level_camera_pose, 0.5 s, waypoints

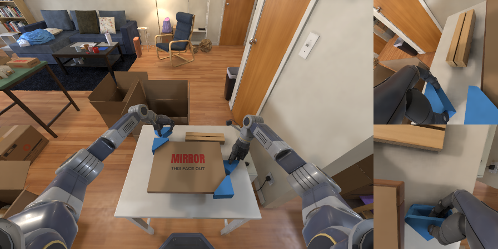R 229 659 364, -47 53 -71, 29 85 44, 8, tips 15 34 124, 23 57 126, 6 58 124, -10 42 56, -22 41 51. L -124 624 544, 0 100 0, -76 0 -64, 60, tips 15 -10 124, 23 -72 125, 6 -97 125, -10 -43 56, -22 -41 51. Base. Head 0 46. Camera 708, 0 72 69, 100 0 0
R557665341453553429529585544008t500500500i500500500m500500500r500500500l500500500 L469656386500600500424500436060t500500500i500500500m500500500r500500500l500500500 B500500500 E500500

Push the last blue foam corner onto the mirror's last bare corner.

R559665341454553429529585545013t500497500i500502500m500502500 L467631378500600500424500436045t500474496i500503499m500524497r501500500l501501500 E498500
